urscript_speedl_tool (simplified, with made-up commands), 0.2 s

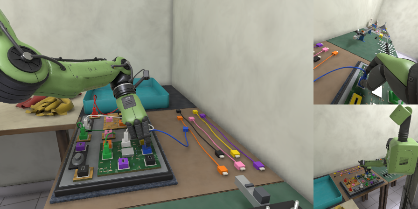R -33 287 530, 24 97 3, 23 -2 -97, 5, tips 17 33 124, 17 61 125, 7 45 63, -10 43 56. Base. Camera 359, 0 32 95, 100 1 0

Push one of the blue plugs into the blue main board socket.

speedl(in_tool([0.000, 0.000, 0.000, 0.00, 0.00, 0.00]), a=5)
rq_move(255)
set_thumb([0.000, 0.000, 0.000])
set_index([0.000, 0.000, 0.000])
set_middle([0.000, 0.000, 0.000])
set_ring([0.000, 0.000, 0.000])
set_base([0.000, 0.000, 0.00])
